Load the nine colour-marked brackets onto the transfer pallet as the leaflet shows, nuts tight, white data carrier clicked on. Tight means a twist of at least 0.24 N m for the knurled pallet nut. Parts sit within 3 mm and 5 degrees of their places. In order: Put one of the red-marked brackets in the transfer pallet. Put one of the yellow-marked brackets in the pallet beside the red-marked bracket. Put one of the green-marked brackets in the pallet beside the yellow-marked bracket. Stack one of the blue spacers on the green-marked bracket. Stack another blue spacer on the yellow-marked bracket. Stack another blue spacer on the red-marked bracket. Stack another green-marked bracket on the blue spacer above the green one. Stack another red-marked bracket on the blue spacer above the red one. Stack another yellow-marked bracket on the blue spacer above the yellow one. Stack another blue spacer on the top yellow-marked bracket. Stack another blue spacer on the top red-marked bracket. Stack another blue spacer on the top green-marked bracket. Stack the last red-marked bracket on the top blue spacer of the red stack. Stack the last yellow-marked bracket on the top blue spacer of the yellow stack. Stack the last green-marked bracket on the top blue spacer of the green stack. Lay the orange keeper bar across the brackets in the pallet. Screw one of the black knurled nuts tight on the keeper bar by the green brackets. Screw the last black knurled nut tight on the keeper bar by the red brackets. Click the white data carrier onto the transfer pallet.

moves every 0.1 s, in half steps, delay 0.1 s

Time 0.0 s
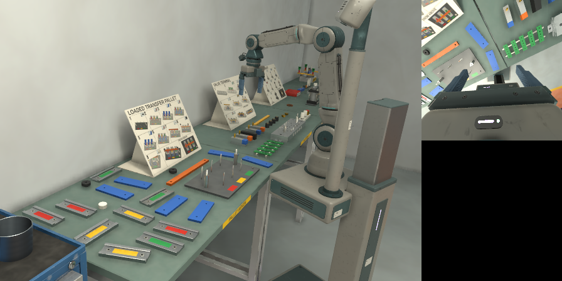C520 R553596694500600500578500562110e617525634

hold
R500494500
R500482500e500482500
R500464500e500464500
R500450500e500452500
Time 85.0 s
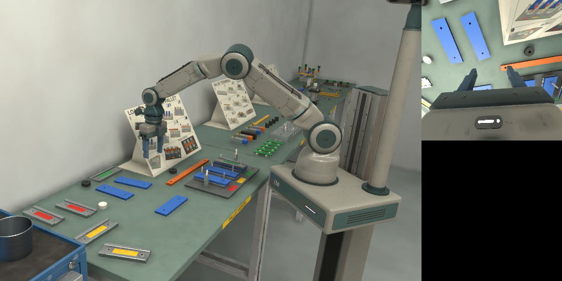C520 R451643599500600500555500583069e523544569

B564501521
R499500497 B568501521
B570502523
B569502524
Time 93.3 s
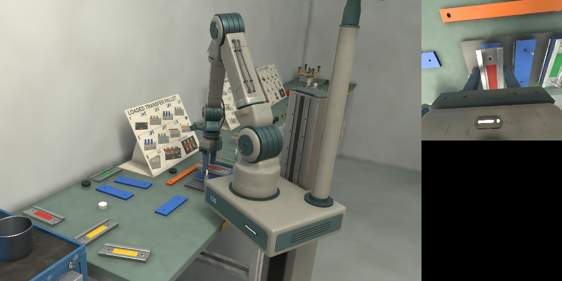C520 R509657610500600500547500588052e515519574

R498512499
R498510499
R498510499
R498510499
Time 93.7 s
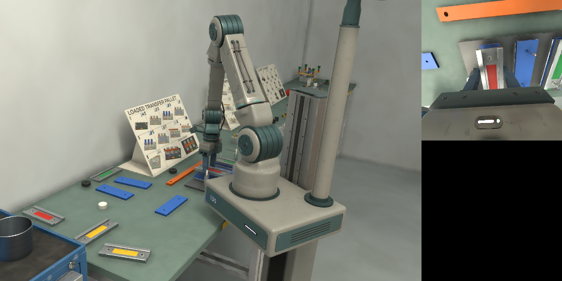C520 R509660610500600500547500588052e514520576

R498512499500500500500
R498510499
R498510499
R498510499
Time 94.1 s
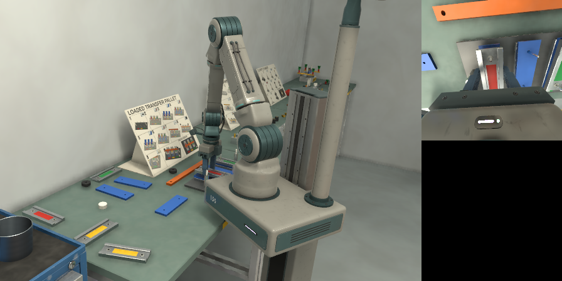C520 R509662610500600501547499588052e514522578

R498512499
R498510499
R498510499
R498510499
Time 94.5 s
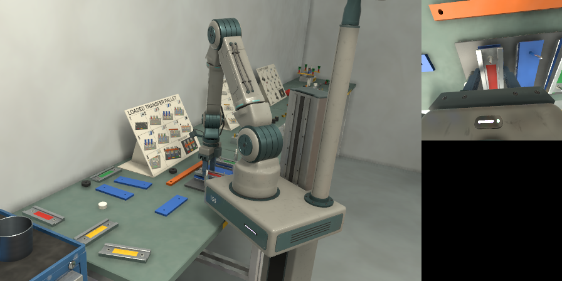C520 R509664610500600501547499588052e513523580

hold
R498502499
hold
hold
R498500499500500500510
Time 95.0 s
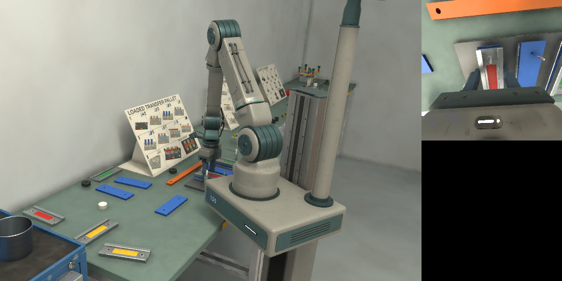C520 R509666610500600501547499588052e513524581

hold
hold
hold
R500488500
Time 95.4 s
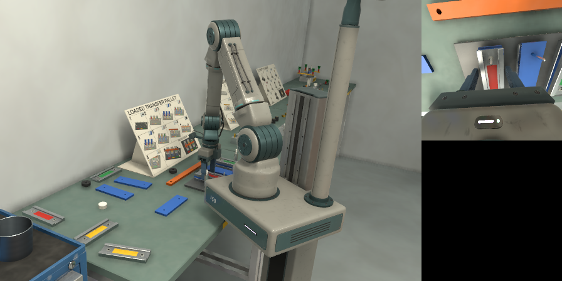C520 R508666610500600501547499588062e513524581

R500464500
R494442493500498500500
R485426479500494500500
R466434457500486500500
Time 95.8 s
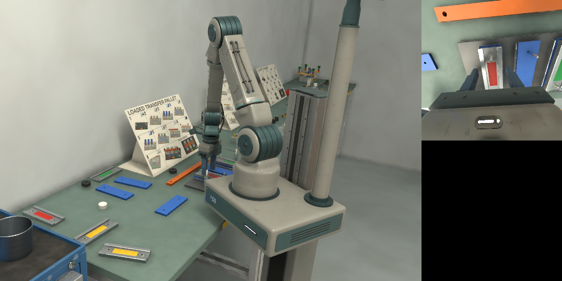C520 R508660610500600501547499588062e514520575

R445454434500474500500
R433480418498464499506
R425496410498460499500
R426508408500460500500
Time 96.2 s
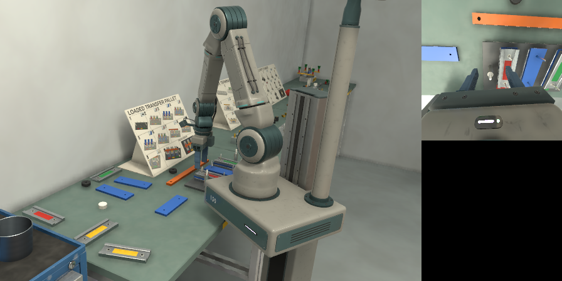C520 R498650598500600501532499595068e514513560

R424512407500462500500
R426512408500462500500
R423512409500462500500
R423512409499460502500
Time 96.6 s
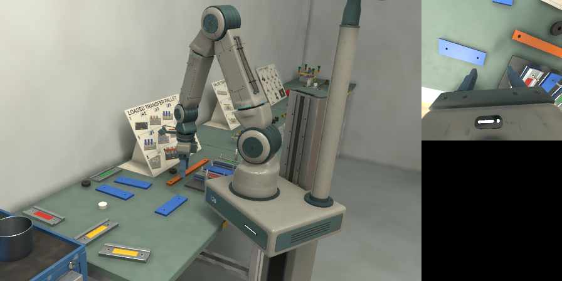C520 R481652577501600501501499600068e506513549

R423512409497460501500
R425512410497460501500
R425514410500462500500
R424512407500462500500
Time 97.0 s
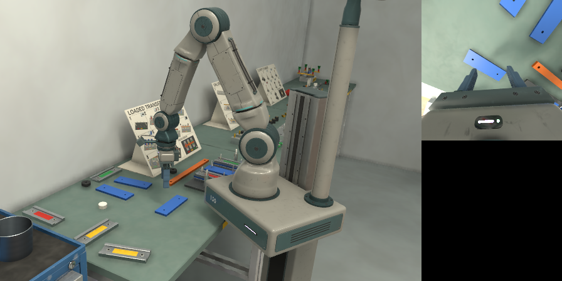C520 R467654561500600500477500597068e500515544

R426512408500462500500
R425512410499460502500
R425514410499460502500
R424514407498462499500e459530453
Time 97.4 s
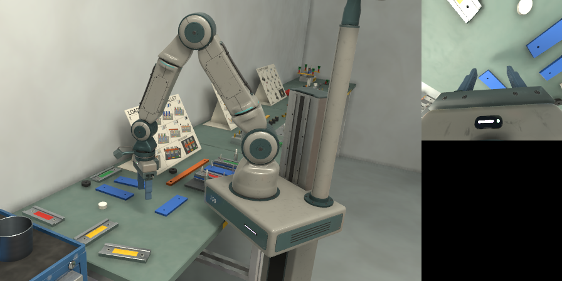C520 R452657543500600501452499587068e491520535

R423512409498462499500
R425512410500462500500
R425514410499460502500
R429516412499462502500
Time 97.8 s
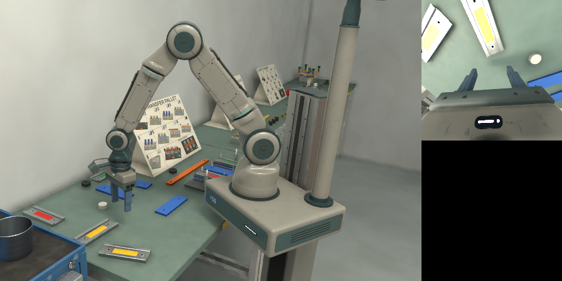C520 R434660522501600501427500569068e481528523

R432520419499466502500
R446522436500474500500
R464524457500484500500
R480518476499492502500
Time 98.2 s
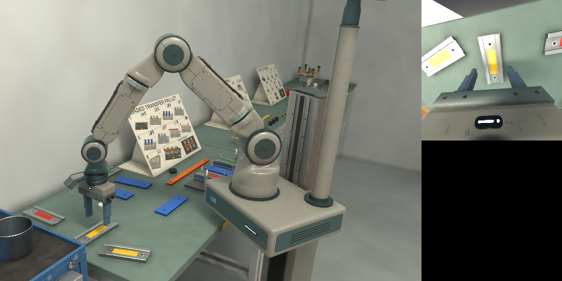C520 R423663508500600500415500553068e475535519

R493510491
hold
hold
hold
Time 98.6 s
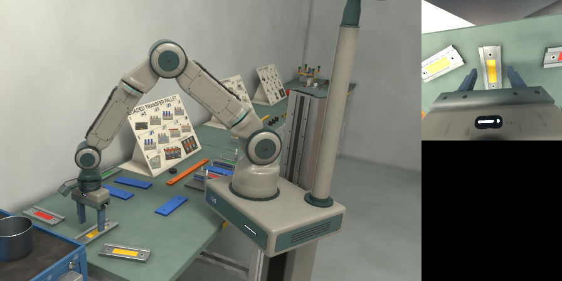C520 R420666505500600500413500549068e473538517

R500514500
R500530500
R500538500
R500534500
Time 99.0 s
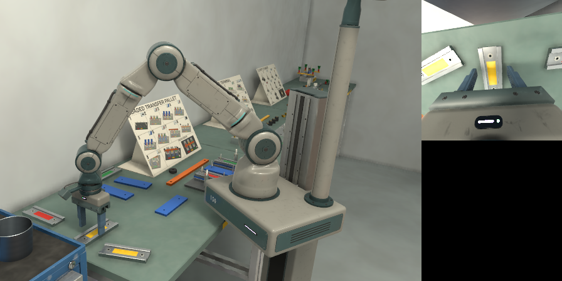C520 R420670505500600500413500550068e472539517

R502524501
R500514500
hold
hold
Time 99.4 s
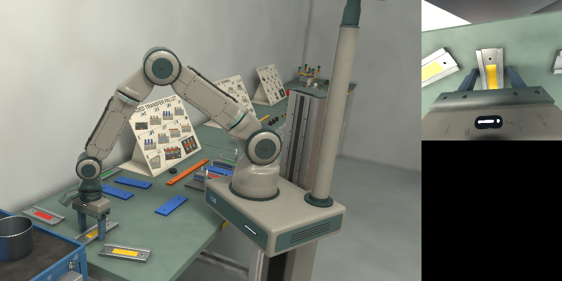C520 R420674505500600500413500550068e469543516

R500498500500500500460
R500498500500500500460
R500500500500500500460
R499500502500500500490
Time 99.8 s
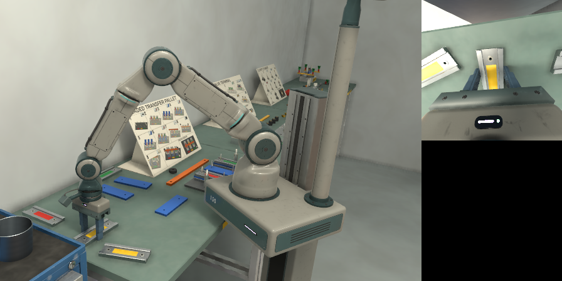C520 R420674505500600500413500550051e469543516

R501496503500500500490
R506478507500500500490
R512456514500504500500
R530440537500512500500
R548440561500522500500
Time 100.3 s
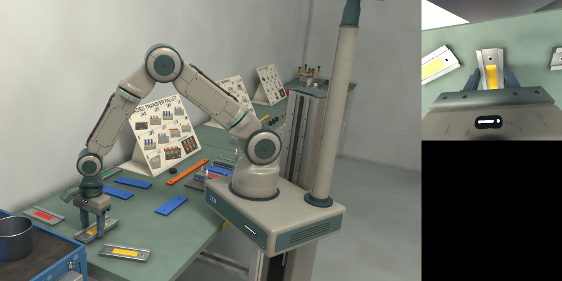C520 R422669507500600500414500551052e474537519

R562452580500530500500
R568466587501532498500
R571476590501532498500
R572480591501532498500
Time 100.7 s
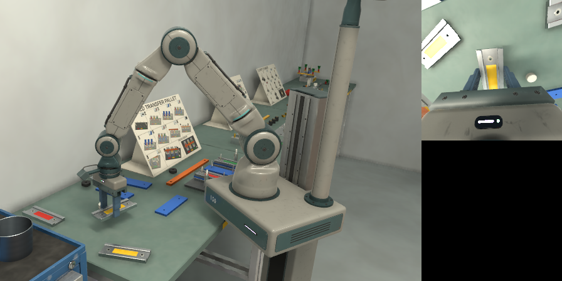C520 R433660521499600500424499566052e481528525

R572482591500532500500
R572484591500534500500
R572484593501534498500
R572482593501532498500
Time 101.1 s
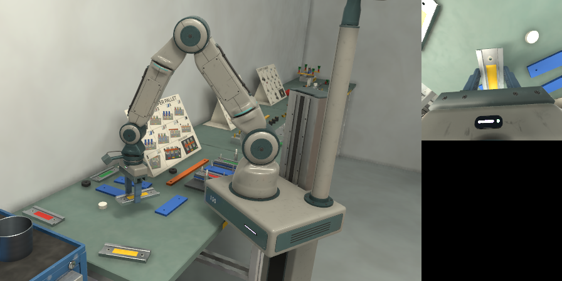C520 R449656541499600500444500583052e492519536

R572482591501532498500
R572482591500532500500
R572484591500532500500
R572484593500532500500
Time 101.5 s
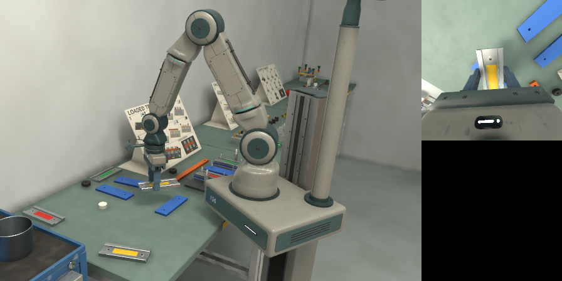C520 R462653558500600500461500592052e499516543

R571482590501534498500
R571482590501534498500
R572482591501532498500
R572484591500532500500
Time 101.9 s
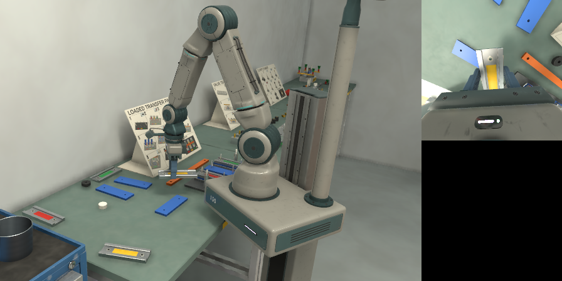C520 R476650576500600500484500599052e508513550

R570484592500532500500
R570484592500534500500
R572484591501532498500
R572482593501532498500
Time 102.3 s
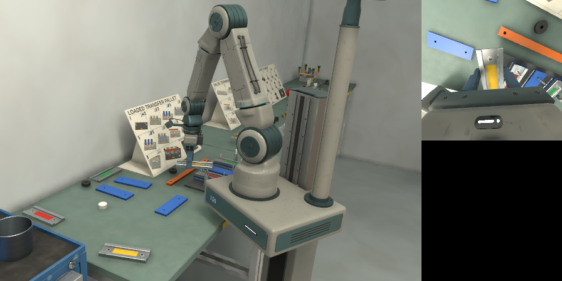C520 R491647595499600499507501600052e515512557

R572484591501532498500
R570486592500534500500
R570494592500534500500
R569506590500530500500
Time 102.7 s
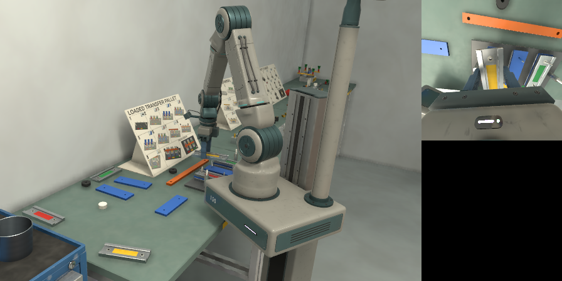C520 R506644613500600500529501596052e519513565

R556528573501524498500
R541546552503516499500
R521550526
R509540510
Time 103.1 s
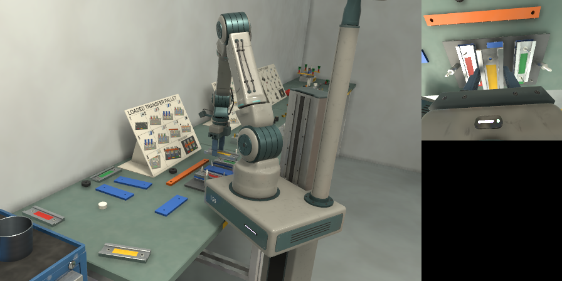C520 R518650629500600500546500589052e520520579

R502522501500500500500
R498508499
R498500499
hold
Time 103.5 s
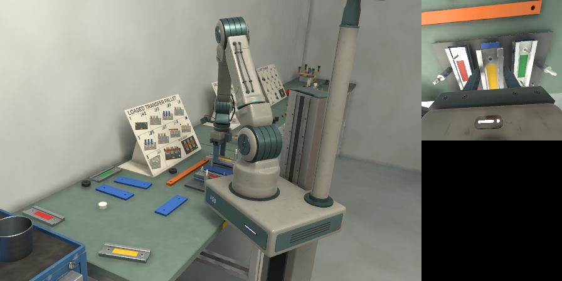C520 R519655630500600500546500589052e520522582

hold
R500500500
R497504501
R497508501
R497512501
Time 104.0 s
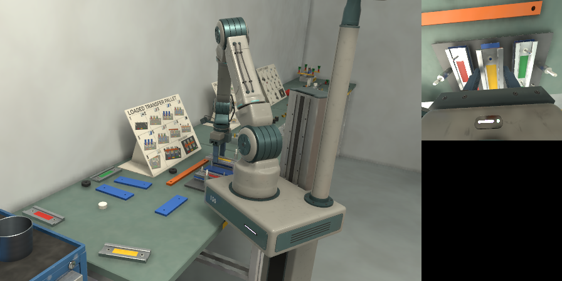C520 R518655630500600500546500589052e519522582

R500512500
R500510500
R500510500
R498512499
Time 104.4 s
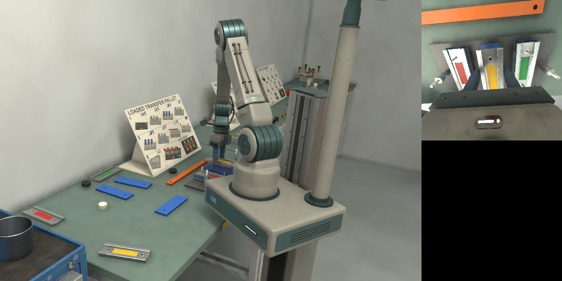C520 R519658630500600500546500589052e519524584

R498512499
R498510499
R498510499
R498510499
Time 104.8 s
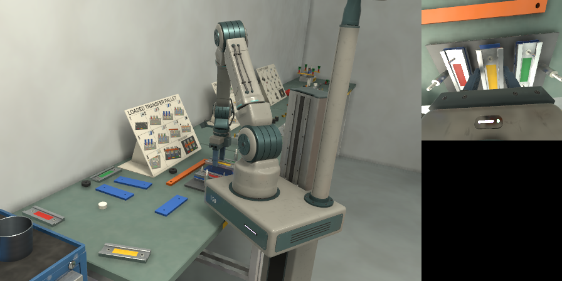C520 R519660630500600500547500589052e519525585

R498510499
R498510499
R498510499500500500500
R498510499
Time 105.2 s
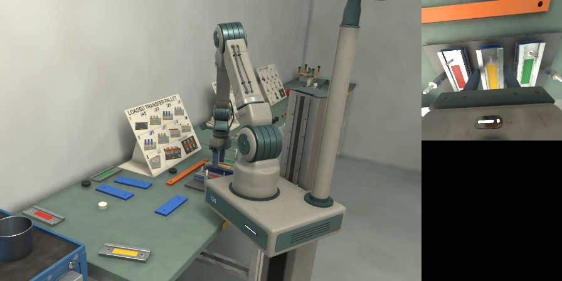C520 R519662630500600500547500589052e518526587

R498512499
R498512499
R498512499
R498510499
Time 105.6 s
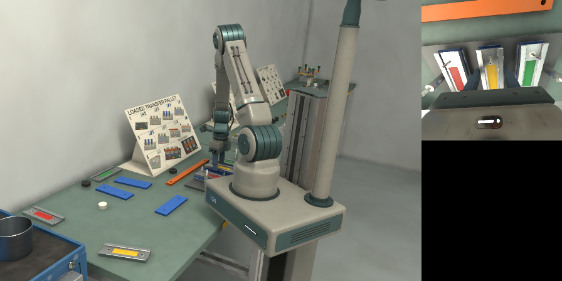C520 R519665630500600500547500589052e518528589

R498508499
hold
hold
hold
R498500499500500500510
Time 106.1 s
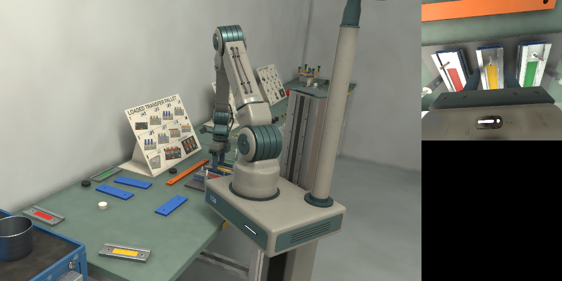C520 R519666630500600500547500589052e518529590

hold
hold
R500500500
R500488500
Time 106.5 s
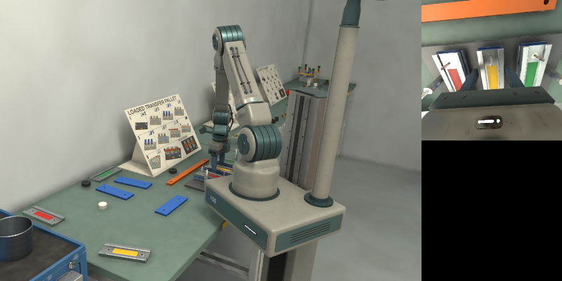C520 R518666630500600500546500589062e518529590

R498464499
R481442494
R454430485500498500500
R422438474500496500500
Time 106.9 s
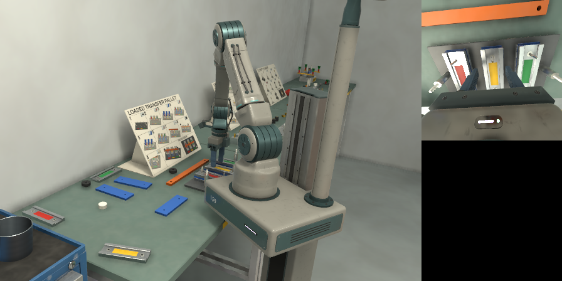C520 R514656629500600500546500589062e517523582

R401458467500494500500
R392476463500494500503
R387488464500494500500
R385494463500494500500
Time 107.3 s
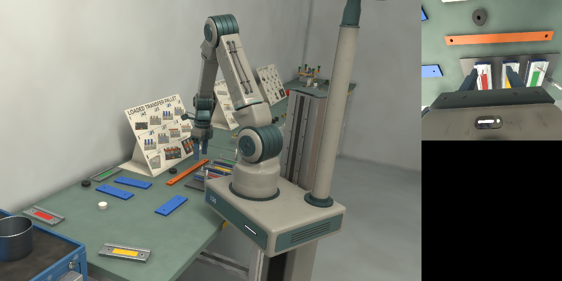C520 R496650623500600501543499590065e511520573

R384496462500494500500e444512463
R385496463500494500500e446514464
R386494461499494502500e449516468
R388494462499494502500e451518471
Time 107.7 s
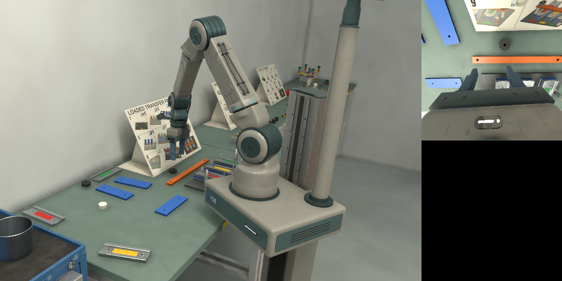C520 R473649615500600501539499592065e500522566

R385496463e453522472
R385498463500494500500e453526474
R385500463500494500500
R389510464500494500500
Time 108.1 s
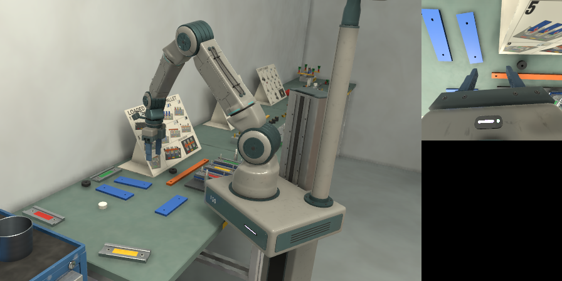C520 R449648608500600500536500593065e490526560

R395526465500496500500
R418548472499496502500
R450568484
R481572494
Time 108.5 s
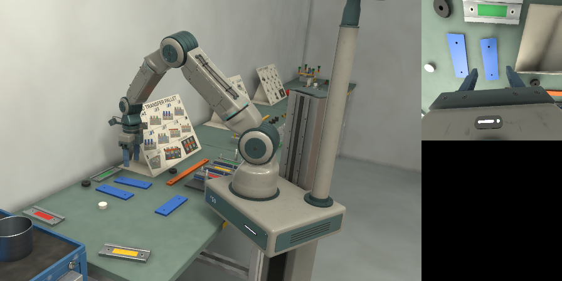C520 R430655601500600500533500594065e478535557

R494560500500500500500
R498538499
hold
hold
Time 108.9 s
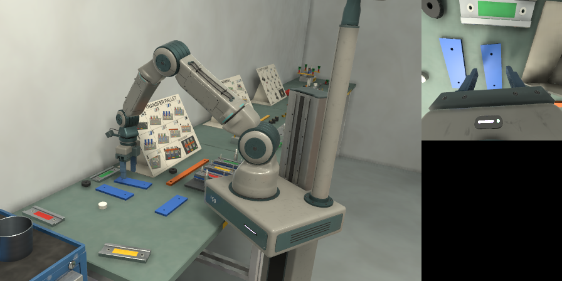C520 R429666601500600500533500595065e473543559

R502498501
hold
R500504500
R500516500
